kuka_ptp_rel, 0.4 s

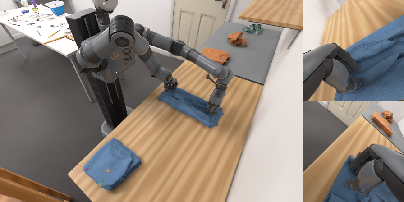R joints 131 22 -125 118 132 4 -8, 396 128 25, -1 -1 -100, 7 100 -1, 21, tips 17 28 123, 25 66 125, 6 66 125, -14 66 121. L joints 70 31 -53 50 101 -72 -61, 696 92 27, 0 1 -100, -9 100 1, 22, tips 17 -27 123, 25 -66 125, 6 -66 124, -14 -66 121. Torso joints 562. Camera 719 -583 733, -38 57 -73, 85 53 -3

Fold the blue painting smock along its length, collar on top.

R: PTP_REL {A1 2.90, A2 4.72, A3 1.09, A4 2.78, A5 0.23, A6 -2.64, A7 1.80}
R: GRIP(21.5)
R: SET_middle({middle_x 0.0, middle_y -2.0, middle_z 0.6})
L: PTP_REL {A1 0.72, A2 2.30, A3 0.91, A4 4.02, A5 0.00, A6 -1.51, A7 3.10}
L: GRIP(21.3)
